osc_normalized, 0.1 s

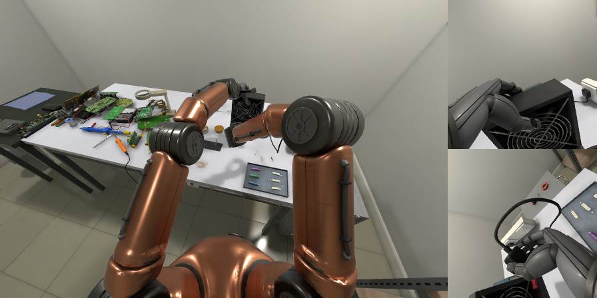R 583 -220 1001, 89 -44 12, -24 -66 -71, 30, tips 13 17 104, 18 60 105, 3 59 105, -10 58 102. L 720 -147 1040, 23 -52 -82, -94 8 -32, 47, tips 12 -8 105, 18 -67 105, 3 -68 105, -10 -69 102. Camera 60 -4 1410, 67 -3 -74, -4 -100 0

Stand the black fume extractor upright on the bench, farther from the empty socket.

[0.001, -0.075, 0.021, 0.063, -0.088, -0.036, 0.62, 0.000, 0.000, 0.000, 0.000, 0.000, 0.000, 0.000, 0.000, 0.000, 0.000, 0.000, 0.000, -0.020, 0.032, 0.002, 0.000, 0.003, -0.005, 0.20, 0.000, 0.000, 0.000, 0.000, 0.000, 0.000, 0.000, 0.000, 0.000, 0.000, 0.000, 0.000]
